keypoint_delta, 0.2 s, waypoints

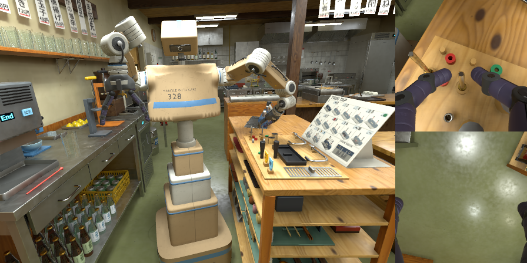R -254 156 670, 0 100 0, 97 0 24, 126, tips 0 -74 146, 0 74 147. L 383 346 1168, -26 71 66, 93 -1 37, 21, tips 0 19 146, 0 -19 147. Base. Camera 1296, -1 30 95, 100 4 0

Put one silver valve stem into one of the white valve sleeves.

R500500500500500500500500500 L501505500504500501495500498t500500500i500499500 B500500500
